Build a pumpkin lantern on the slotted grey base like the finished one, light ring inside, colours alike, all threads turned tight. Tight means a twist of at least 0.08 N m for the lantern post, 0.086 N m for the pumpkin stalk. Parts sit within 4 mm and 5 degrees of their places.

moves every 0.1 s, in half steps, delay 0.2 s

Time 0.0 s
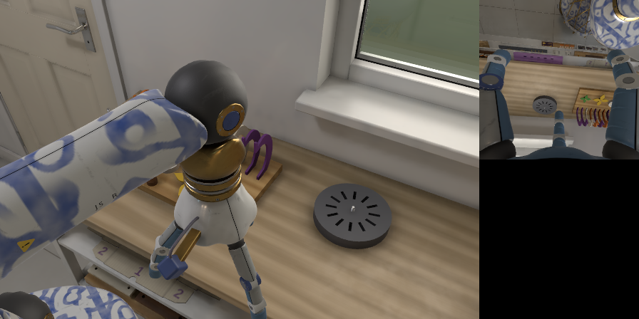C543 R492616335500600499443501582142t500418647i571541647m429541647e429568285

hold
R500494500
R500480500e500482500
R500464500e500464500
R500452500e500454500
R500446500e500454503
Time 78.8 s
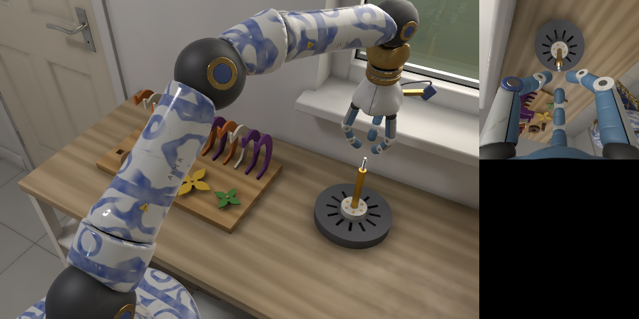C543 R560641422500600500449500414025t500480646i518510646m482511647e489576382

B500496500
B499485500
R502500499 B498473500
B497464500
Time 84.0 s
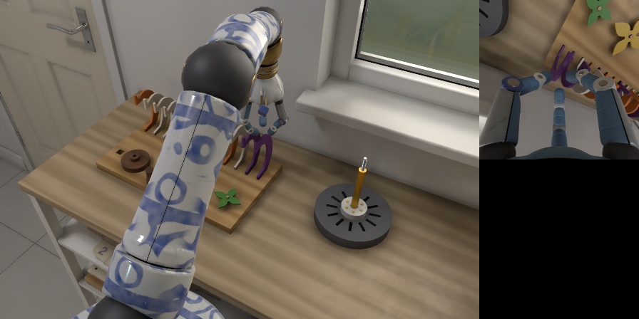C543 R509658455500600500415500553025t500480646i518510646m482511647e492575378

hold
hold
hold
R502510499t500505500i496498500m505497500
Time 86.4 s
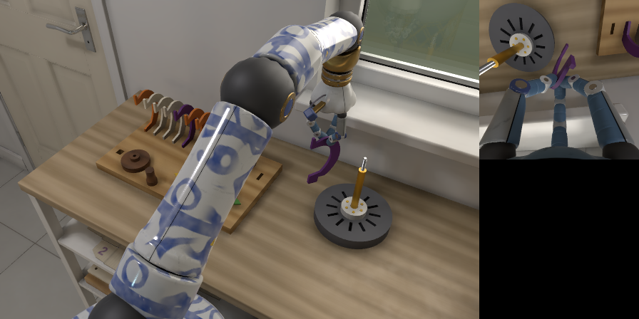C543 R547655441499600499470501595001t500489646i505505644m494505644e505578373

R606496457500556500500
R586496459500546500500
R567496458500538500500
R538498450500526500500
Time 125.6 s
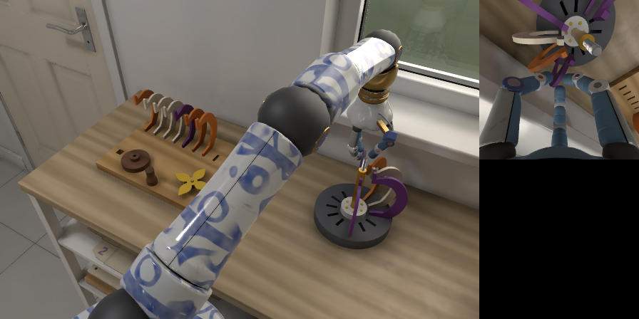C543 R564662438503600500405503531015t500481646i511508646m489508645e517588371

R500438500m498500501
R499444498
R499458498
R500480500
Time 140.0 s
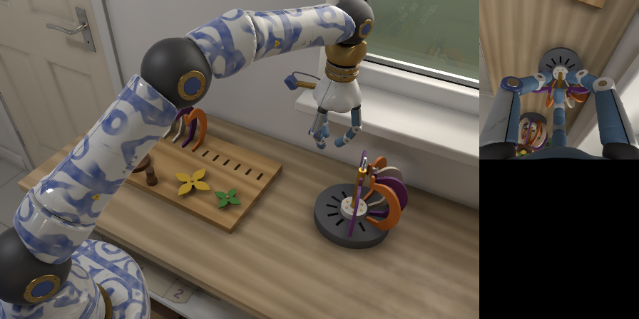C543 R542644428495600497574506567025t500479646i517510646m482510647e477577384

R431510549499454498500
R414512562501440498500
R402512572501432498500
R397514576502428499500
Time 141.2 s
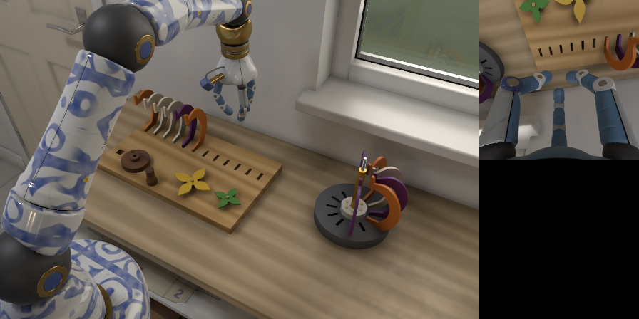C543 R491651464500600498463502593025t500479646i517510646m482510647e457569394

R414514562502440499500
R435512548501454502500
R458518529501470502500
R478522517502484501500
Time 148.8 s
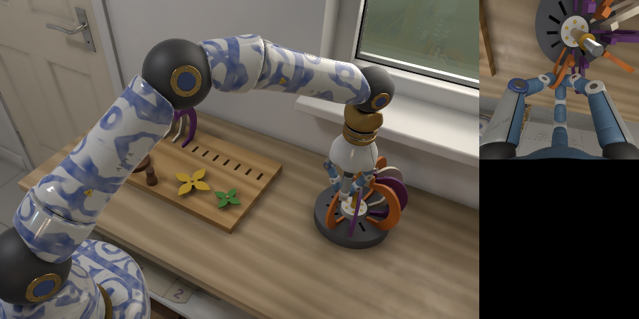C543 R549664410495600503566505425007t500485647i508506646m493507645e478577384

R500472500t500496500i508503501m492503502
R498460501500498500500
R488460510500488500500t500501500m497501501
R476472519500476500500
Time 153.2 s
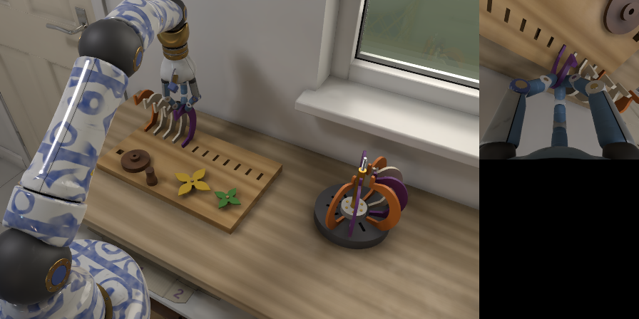C543 R458665488500600500415500552004t500488646i507506645m493506645e448581409

R519468486500528500500i485485487m514486488
R531482478500546500500i483487485m517487486
R543490469500562500500
R550496463501576502500
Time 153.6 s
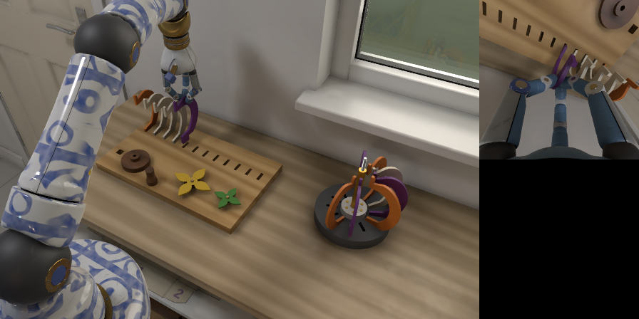C543 R461657486500600500423500563000t500489646i504505644m496505643e448579407

R557496459500584500500
R558496456500586500500
R559496458500588500500t500519489i482487485
R561498458500590500500
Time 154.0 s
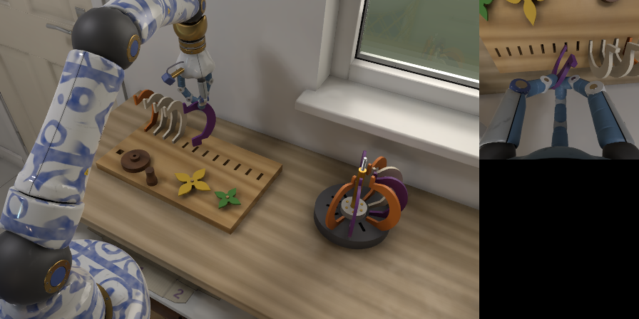C543 R471657478501600500467500595000t500489645i504505644m496506643e449574403

R561496457500588500500
R560496456500588500500
R558496456500588500500
R557496459500586500500
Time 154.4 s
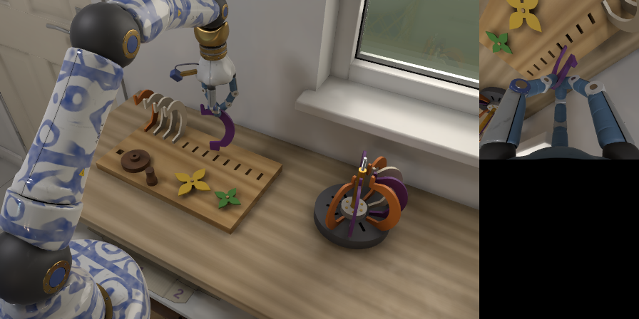C543 R482656471501600499522501597000t500489646i504505644m496506643e451571399

R559496458498588501500
R558498456499586502500
R560498456501588502500
R558496456500588500500
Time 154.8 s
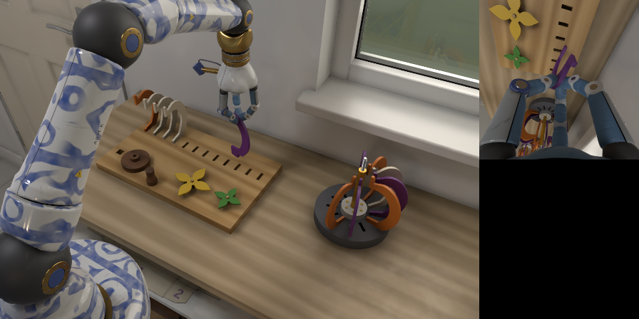C543 R496655461500600498581502559000t500489646i504505644m496505643e453569397

R560496456500588500500
R559498458500588500500
R559496458500588500500
R557496459500586500500
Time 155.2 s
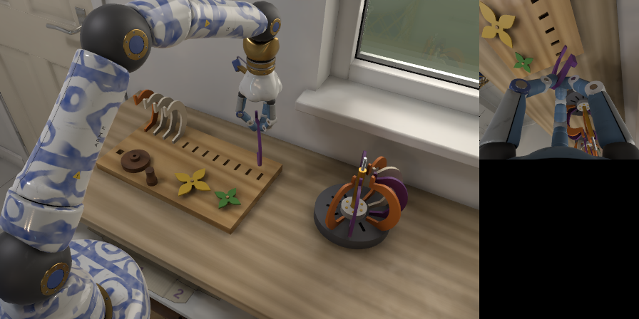C543 R508655452498600498600502499000t500489646i504505644m496505643e456570395

R558496456502588501500
R558496456502588501500
R559496458502588499500
R559498458500588500500t500516490
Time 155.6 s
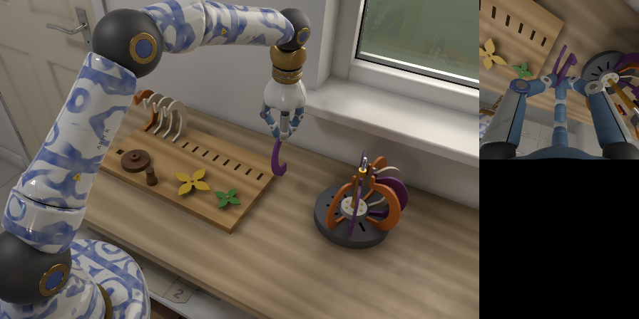C543 R520654443496600500580503440000t500493644i504503643m497503642e460571394

R557498459501586502500t500497503i504502504m494503505
R548498463502572501500t500500503i501501504m497501505
R525498480502538499500t500502502
Rt500505500i496498500m502499501
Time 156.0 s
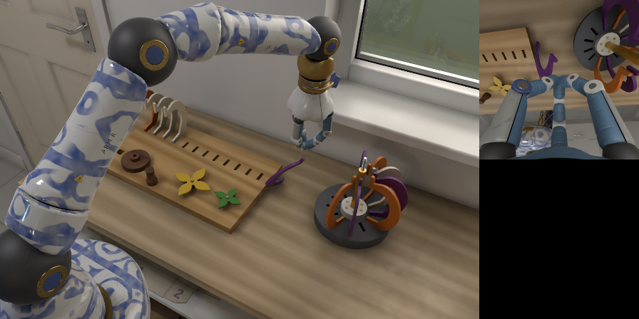C543 R532654435496600502530503405000t500491646i507503645m494504644e465574394

Rt500505498i494497497m505497498
R500500500500500500500t500511494i487493492m512493493
Rt500506497i494496496m506496497
Rt500505498i494496497m505497497
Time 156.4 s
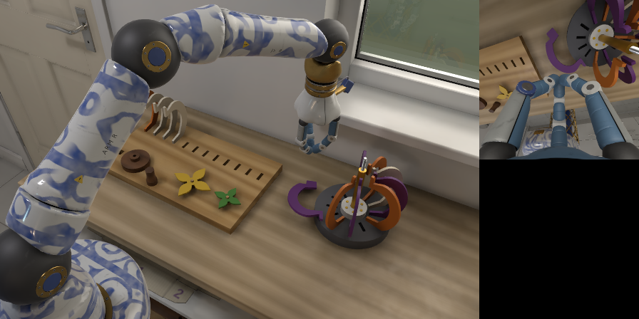C543 R534654434497600503520504402000t500493647i506504647m493504647e466574393

hold
hold
hold
hold
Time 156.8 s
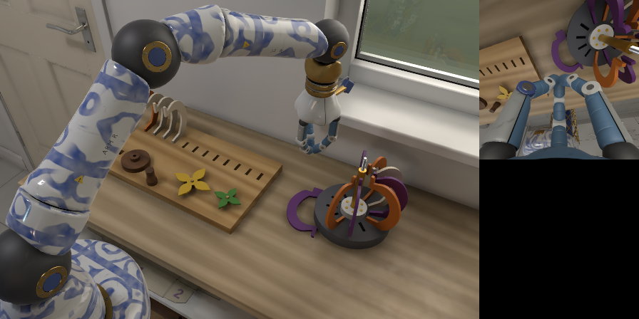C543 R534654433497600503520504402000t500493647i506504647m494504647e466574393

Rt500504497i494497497
Rt500500499i498499499m502499499
Rt500485505i515509505m485508505
Rt500461507i536521506m468518507
Rt500439502i552530502m444532501
Rt500444495i550529495m455526498
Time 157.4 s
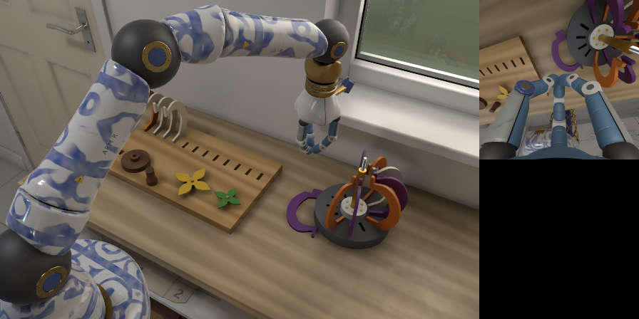C543 R534654433497600503520504402004t500489648i508505648m491505648e466574393

Rt500467494i534519493m470517495
Rt500484495i518510494m482510494
Rt500493498
Rt500494498
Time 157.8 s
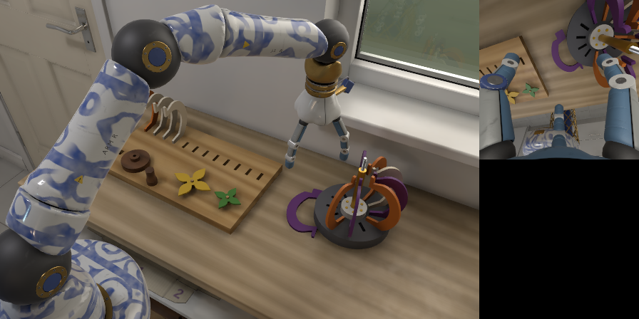C543 R534654433497600503520504402130t500425649i564537650m439535651e466574393

hold
Rt500503500i499499500m501500500
R497500497500488500500t500509500i494496500m506497500
R491500492500472500500t500513500i490494500m510495500
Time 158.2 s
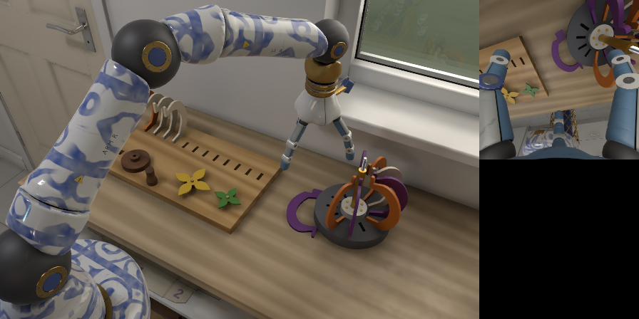C543 R534654433497600503520504402142t500417647i571541647m429540647e466574393

R483502486498452499500t500511500i490495500m509495500
R476502482497434497500t500508499i491495499m509495499
R471504477497424497500t500506500i491495500m509495500
R472502477497422497500t500504500i490494500m509495500
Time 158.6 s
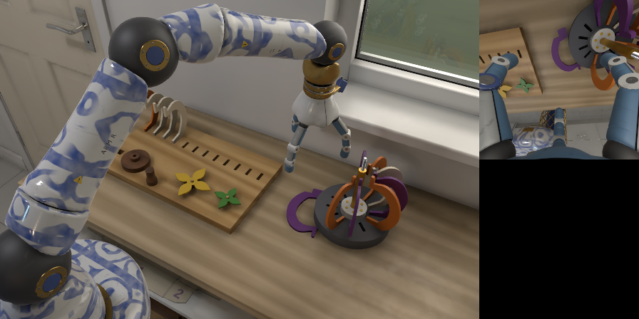C543 R533654432496600503533504406128t500428647i563536647m437536647e465573392

R472502477499418496500t500505500i490494500m510494500
R472504477499418498500t500507500i490494500m509494500
R475506478499418498500t500508500i490494500m509494500
R482510480498418499500t500508500i490494498m510494499
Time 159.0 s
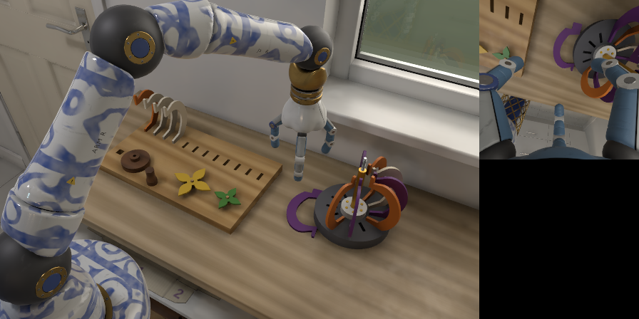C543 R527655427499600500582501442104t500437647i550529647m449529647e461566387

R489514482498418499500t500508500i490494494m510494496
R494518485498420499500t500508500i490494490m511494492
R497522484498420501500t500508500i490494488m511494487
R499522484498420501500t500510496i496498494m506497492
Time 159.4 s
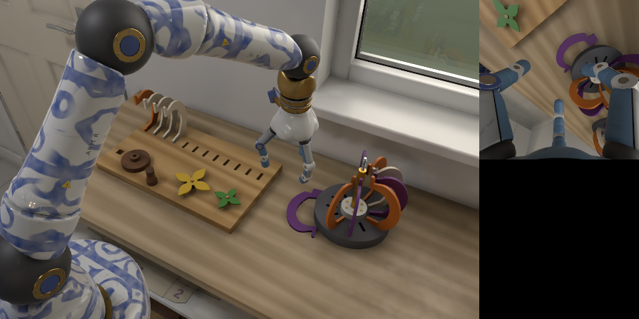C543 R523657423500600500600500498078t500447647i537521644m461522646e460562382

R500522485500418500500t500512491i497498495m503498494
R498522486500420500500t500512488m502499497
R500522485498420501500t500510492i498499498m502499498
R500522485498418501500t500508499i492496496m508496496
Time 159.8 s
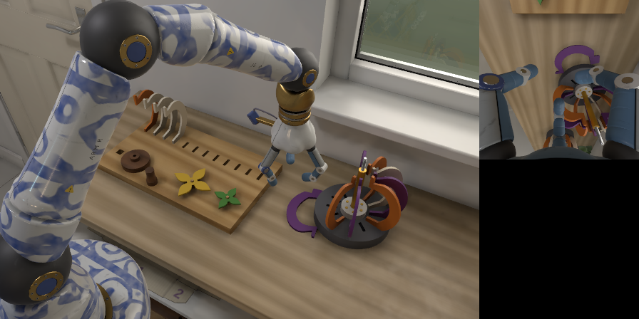C543 R522661420500600500588500547057t500457645i529516634m471516635e463561378

R501524487498422501500t500498502i500500501m501500500
R504528491500428500500t500500497i501501501m499501501
R506532492499432498500t500501497i498499499m502498499
R507532494499436498500t500502496i502501500m498501500
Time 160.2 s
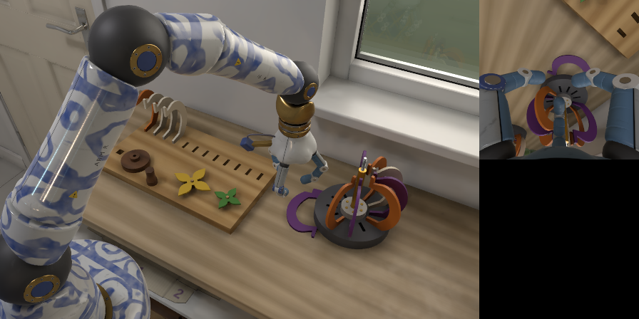C543 R522666417500600500542500591041t500469637i523513631m477514631e466562375

R505530496498440501500
R508530498498442501500m497502501
R508532498500442500500
R508534498500444500500
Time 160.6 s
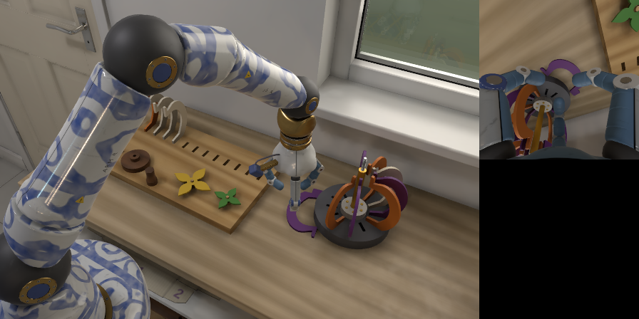C543 R523672416500600500501500600042t500469633i525514631m475514631e471564373

R507544496500456500500
R510554499499470498500
R508556500499484498500
R508546500500494500500
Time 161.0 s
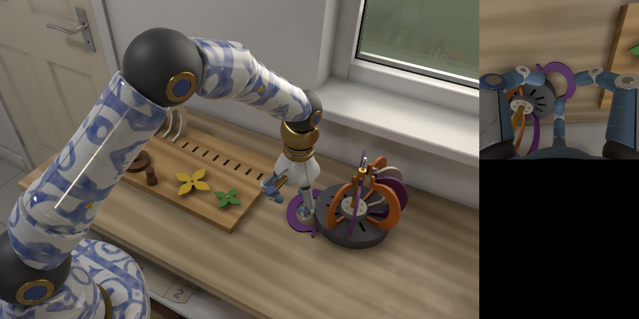C543 R525680415500600500459500591046t500469632i527515632m473516632e476568372

R504528499
hold
hold
hold
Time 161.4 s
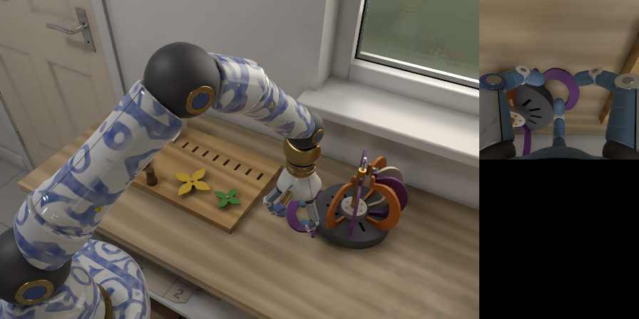C543 R527690415500600500452500588046t500469632i527515632m473516632e481573374

hold
R502516501
R505534503
R505542503
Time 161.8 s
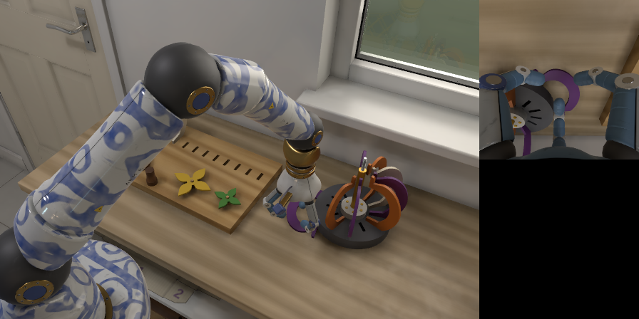C543 R527690415500600500452500588046t500469632i527515632m473516632e481573374

R502536501
R502522499
hold
R499500498499500498500
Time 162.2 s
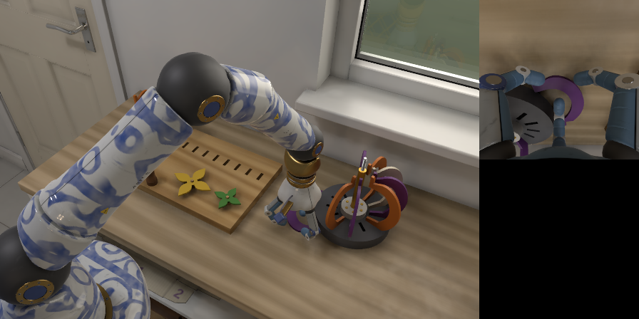C543 R527698416500600500453500588046t500469632i527515632m473516632e484578376

hold
hold
hold
hold
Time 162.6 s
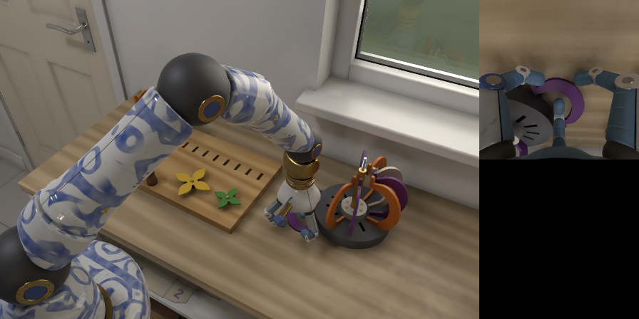C543 R527699416500600500453500588046t500469632i527515632m473516632e484578377

R501502502
R501506502
R500508500
R499508498
R499510498
R500510500
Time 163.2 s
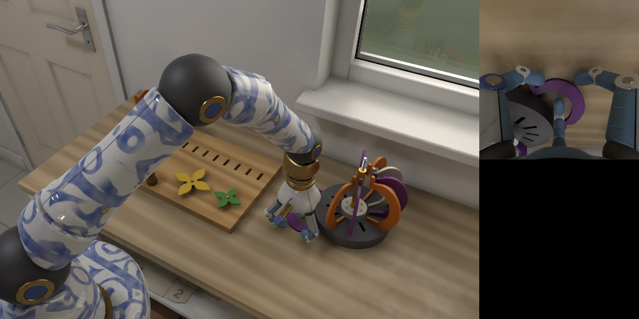C543 R527699416500600500453500588046t500469632i527515632m473516632e484579377

R500510500
R500500500i500500501
hold
hold
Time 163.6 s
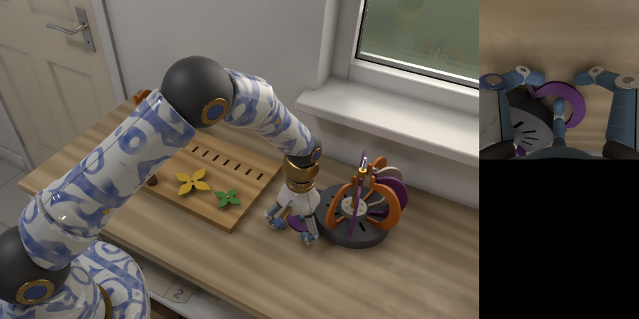C543 R527701416500600500453500588046t500469632i527515631m473515632e485580377

hold
Ri500501501
hold
Ri499500501m501499500
Rt500503500i496498500m504498500
hold
Rt500503500i496498500m504498500
Rt500505500i496498500m504498500
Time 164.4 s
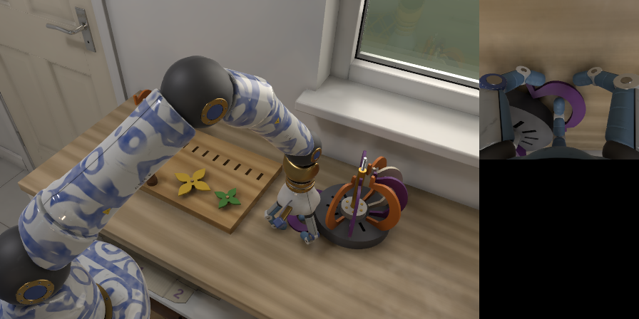C543 R527701416500600500453500588042t500471632i525514632m475514632e485580377

Ri496498501m504498501
Rt500504500m504498500
Rt500503500i496498500m504497500
Rt500503500i496497500m504497500
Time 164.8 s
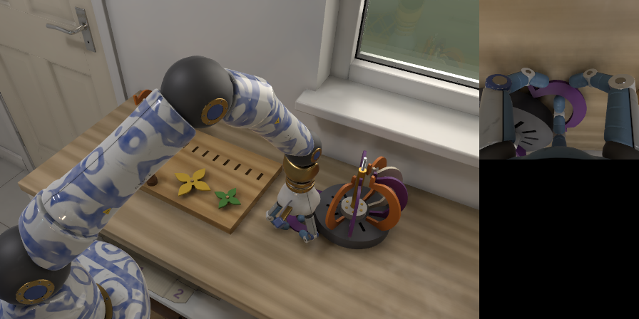C543 R527701416500600500453500588032t500476632i520512632m479512633e485580377

Rt500499500i500499500m501499500
Rt500500499i497498498m503498498
Rt500502498i495498497m505498496
R500502500
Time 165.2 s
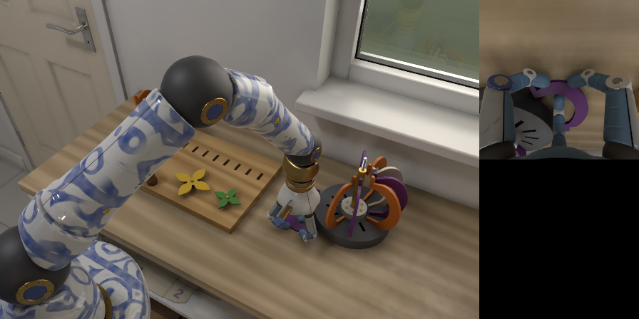C543 R527701416500600500453500588029t500477632i519510633m481510633e485580377

Ri496499498
Rm505498498
hold
R500502500
hold
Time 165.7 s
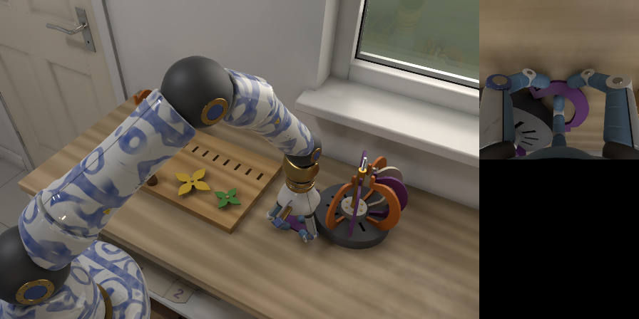C543 R527701416500600500453500588028t500477632i519510632m481511632e485580377

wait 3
Ri495499498
hold
hold
R500494500i494499498m506498497
R500486500t500504498i492498496m508496495
R500480500m509496495
R500480500t500504498
R500480500i491498496
R500480500
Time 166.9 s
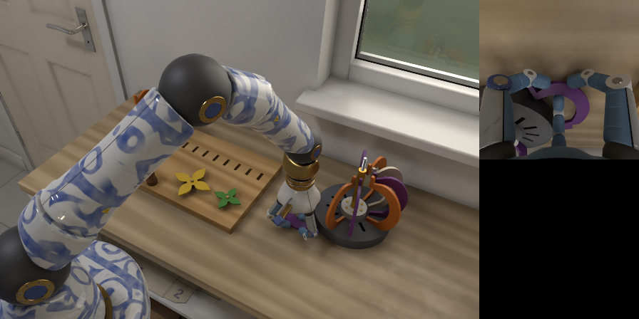C543 R527699416500600500453500588027t500478631i519510632m481510632e484579377

R500480500
R500482500
R500488500
hold
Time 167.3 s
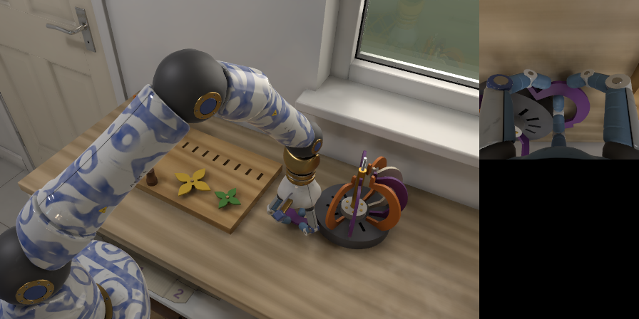C543 R527695416501600500453500588027t500479631i519510632m481510632e483576376

hold
Rt500502499i491498495m510497494
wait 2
R500486500
R499472502501500502500
R491460511499504504500
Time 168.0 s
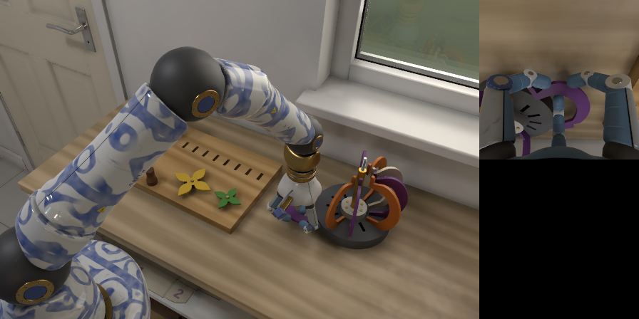C543 R527694416500600500453500588027t500479631i519510632m481510632e482576375

R481452522496510509500
R471448536492520521500
R465450544487530533500
R459450553484536540500t500502500i490499495m511497494
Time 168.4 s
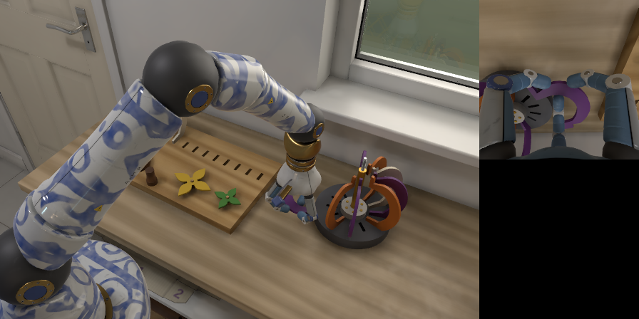C543 R525686418497600499455500589027t500479631i519510632m481510632e480573375

R452448558484536540500
R450450558484536540500
R450450558485538542500
R450452558487538541500
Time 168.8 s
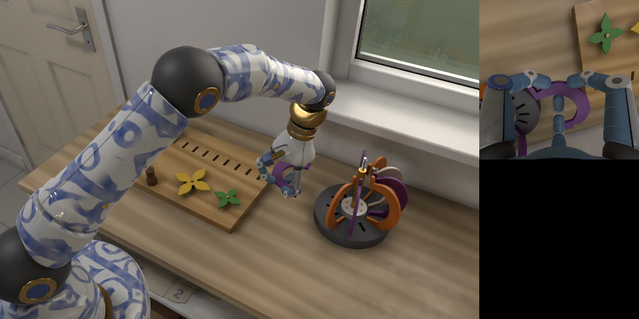C543 R518676426475597493474501597027t500479632i519510632m481510632e481579381

R450452556486536539500
R449454554484536540500m510498494
R450458556485536542500t500501499
R450466556485536542500m511498494
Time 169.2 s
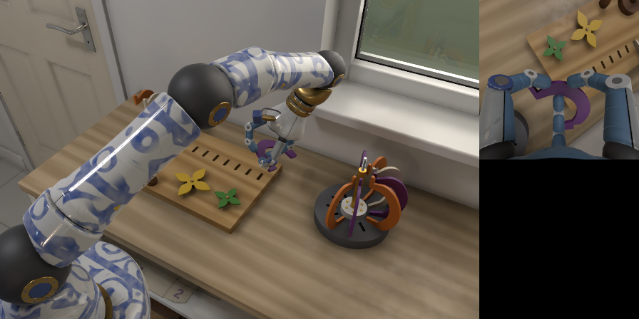C543 R505664440445583493502509600027t500479632i519510632m481510632e485590388

R450474556485538542500
R450486556484538540500
R449494554486538539500
R447498555487538541500
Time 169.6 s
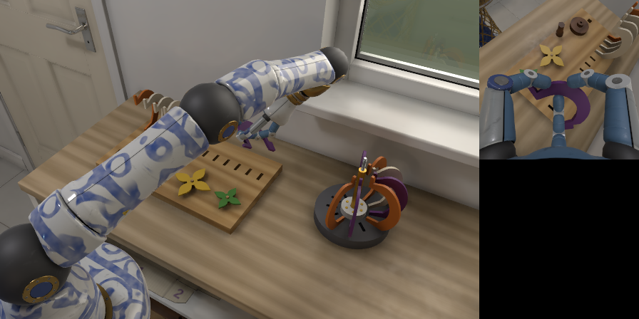C543 R494656451423564501522525594027t500479632i519510632m481510632e487601393

R449500554485538542500
R451502554484538540500
R449502554484538540500
R449500554486538539500
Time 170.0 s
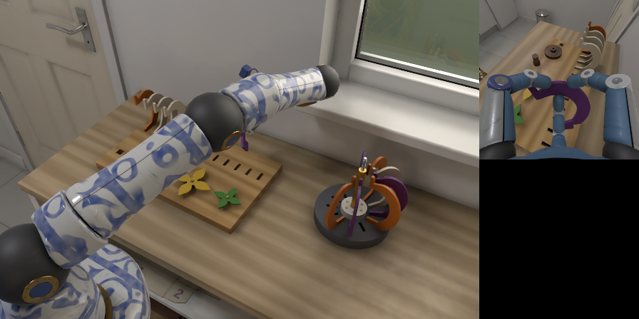C543 R483654463411542517535543583027t500479632i519510632m481510632e488605393

R449502554484540540500
R452506549484540538500i489499494
R458512541485538535500
R468520532491526526500
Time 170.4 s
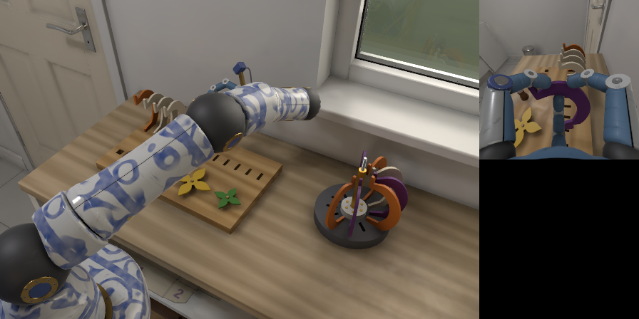C543 R472653475409519536540562567027t500479632i519510632m481510632e489604392

R479528523496514514500i490499495
R487532512497506505500
R495530506
R498520501t500500501i489499494
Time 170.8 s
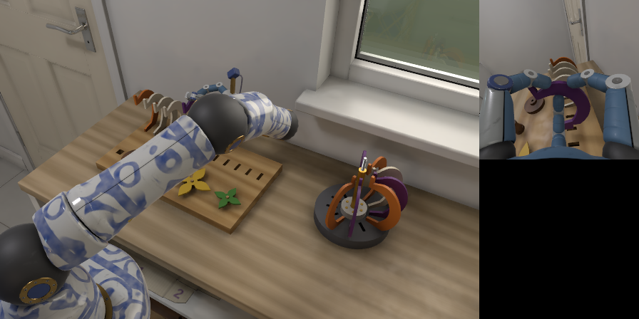C543 R465656482415506552538574555027t500479632i519510632m481510632e489604391

hold
hold
Rt500503497i492496495m509496495
hold
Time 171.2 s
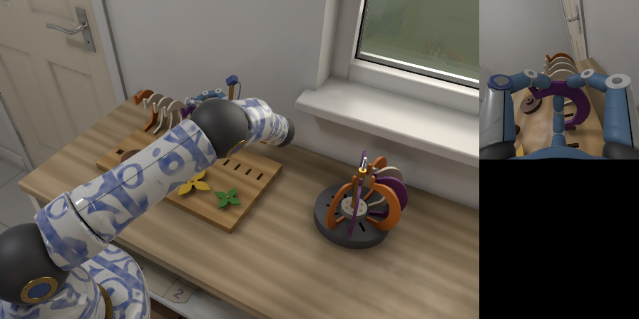C543 R465660483415506552538575554027t500479632i519510632m481510632e490607392

hold
R502500501501498502500i492498496
R502500501501496502500t500502499i492500497
R505500503501494504500
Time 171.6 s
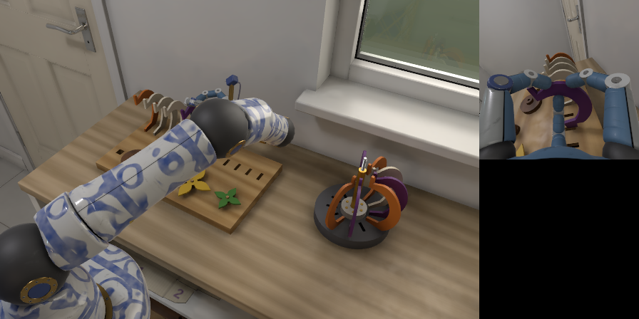C543 R465660483415506553539575554026t500479631i519508631m481510632e490607392

R505498503500494506500
R505500503500494506500i492500496m509495495
R504500501501496504500
hold
